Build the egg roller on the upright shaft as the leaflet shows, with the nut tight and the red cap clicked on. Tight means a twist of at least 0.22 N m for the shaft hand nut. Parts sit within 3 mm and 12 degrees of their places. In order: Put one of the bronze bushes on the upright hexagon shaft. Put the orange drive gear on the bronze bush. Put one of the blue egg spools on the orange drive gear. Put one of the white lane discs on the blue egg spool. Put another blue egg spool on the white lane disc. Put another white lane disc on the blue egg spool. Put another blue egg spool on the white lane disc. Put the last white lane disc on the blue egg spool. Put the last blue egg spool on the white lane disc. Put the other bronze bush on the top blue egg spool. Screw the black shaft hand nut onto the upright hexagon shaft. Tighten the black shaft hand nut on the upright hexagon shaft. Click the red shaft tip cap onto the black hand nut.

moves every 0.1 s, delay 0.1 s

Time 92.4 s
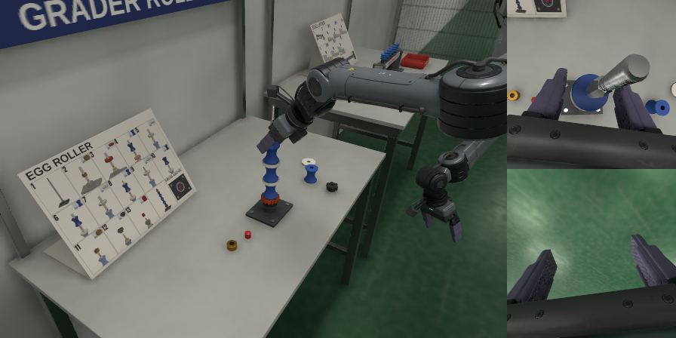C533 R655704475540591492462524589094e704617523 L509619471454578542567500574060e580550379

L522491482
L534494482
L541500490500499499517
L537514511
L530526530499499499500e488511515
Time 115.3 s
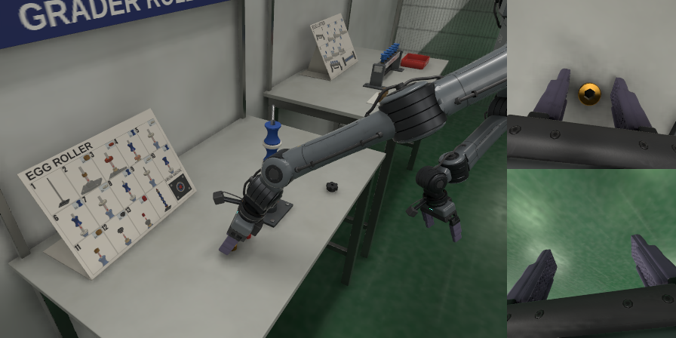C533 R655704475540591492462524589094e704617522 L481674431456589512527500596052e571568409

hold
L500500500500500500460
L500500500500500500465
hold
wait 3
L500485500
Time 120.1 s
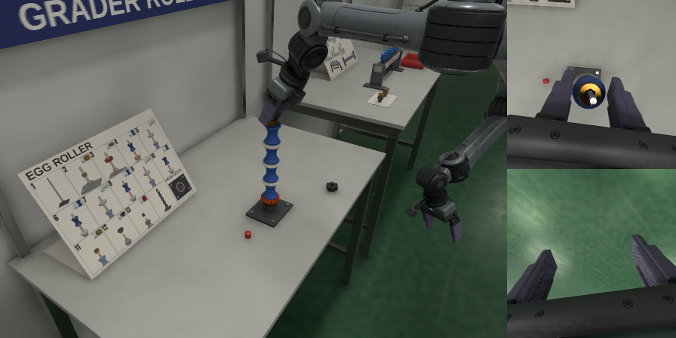C533 R656704475540591492462524589094e704617522 L508600471464589528562500578044e572530390

L506496495
L515491487
L526493483500499499500e513496478
L536501486500495497500e512498481
L537514496499491495518e504500494
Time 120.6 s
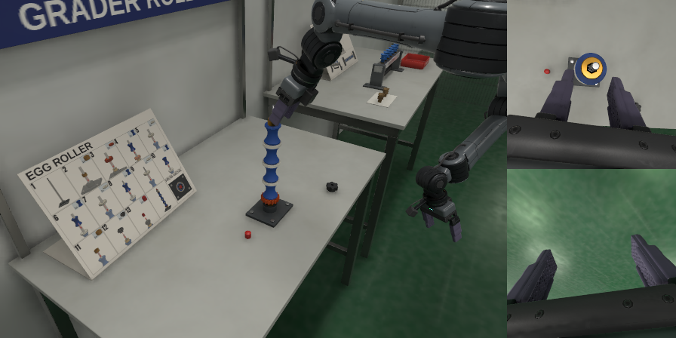C533 R655704475540591492462524589094e704617522 L517598466465589528561499579044e576529383

L532530509498488493500
L527538518498486492500
L526542520498486492500
L525541520498486492500
L525541520497485491500
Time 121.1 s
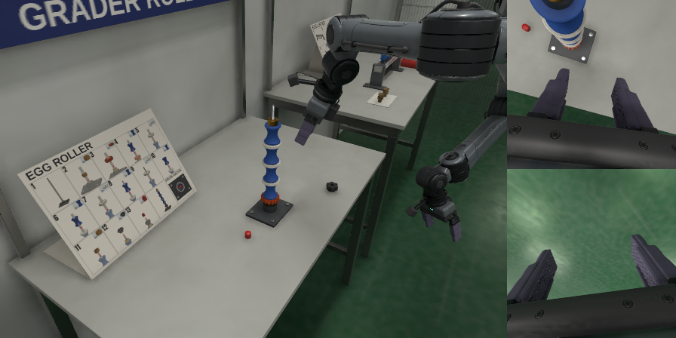C533 R655704475540591492462524589094e704617522 L534616472472594517539495592061e572533390

L525540520497485491500
L526540521498486492500
L527540520498486492500
L526540520498486492500e494520535
L525540520498485492500
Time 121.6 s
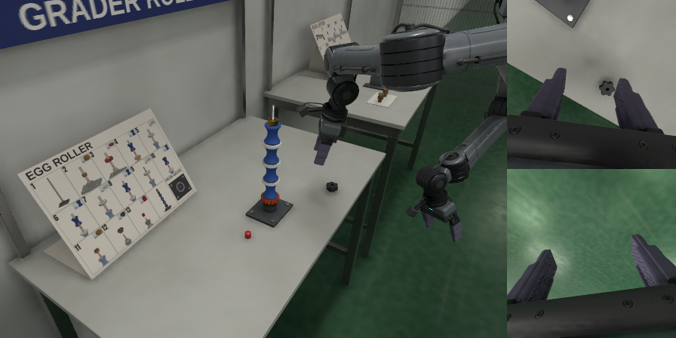C533 R656704475540591492462524589094e704617522 L548639484484599506511495599062e565544409

L526540520498485492500
L526539520498487492500
L524535519499488493500
L518527514499490495500
L511518509499494497500
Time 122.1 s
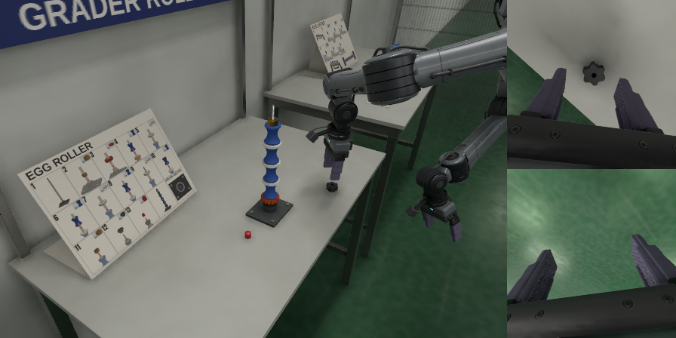C533 R656704475540591493462524589094e704617522 L561659494498600501485499599062e565557427

L505509505500497498500
L502503502
hold
hold
hold
L499505499500506500500
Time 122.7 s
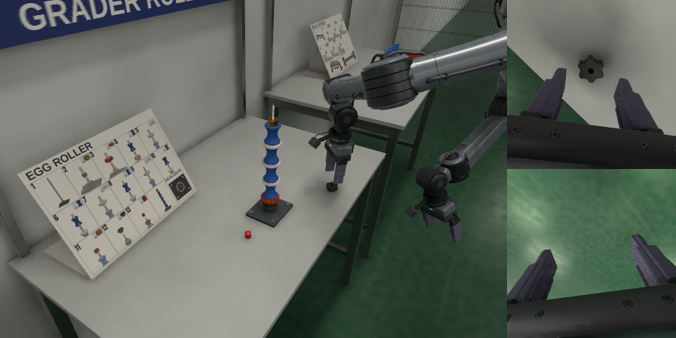C533 R655704475540591492462524589094e704617522 L564663496500600500481500598062e567561430

L499510499500511500500
L500512499500514500500
L500512500500514500500
L500513500500513500500
L500515500500512501500
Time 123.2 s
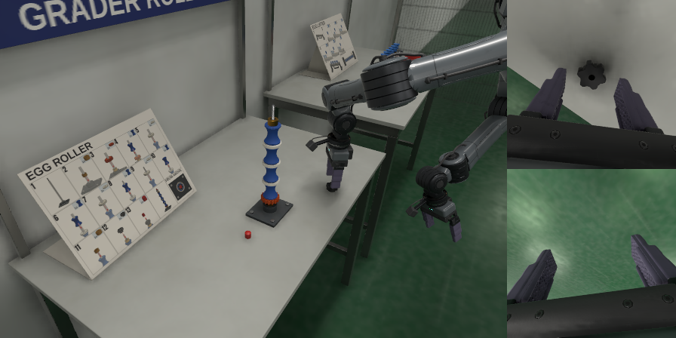C533 R656704475540591492462524589094e704617522 L563668496500600500500500600062e567563432

L499515500500507501500
L500513500500503500500
L500508500
hold
hold
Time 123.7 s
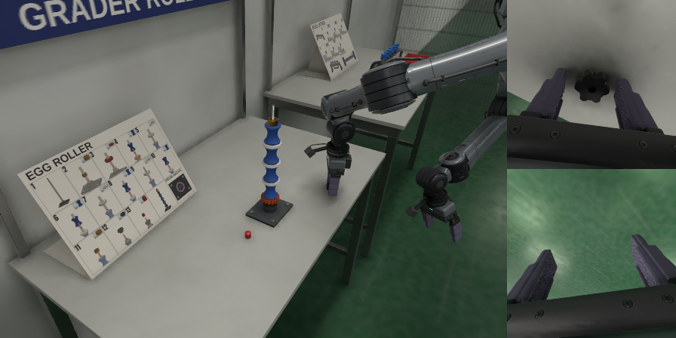C533 R655704475540591492462524589094e704617522 L563675496500600500512500599062e568565434

L500500500500499500460
L500500500500499500460
L500500500500500500460
hold
L500500500500500500460
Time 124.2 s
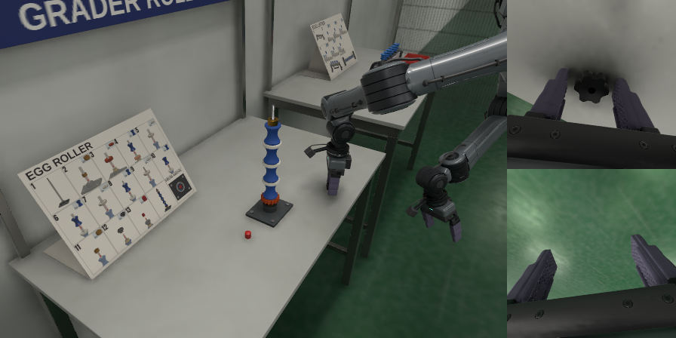C533 R655704475540591492462524589094e704617522 L563675496500600500512500599049e568566434

L500500500500500500460
L500500500500500500490
L500500500500500500490
L500500500500500500490
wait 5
L499484500
L498468499500498500500e492479493
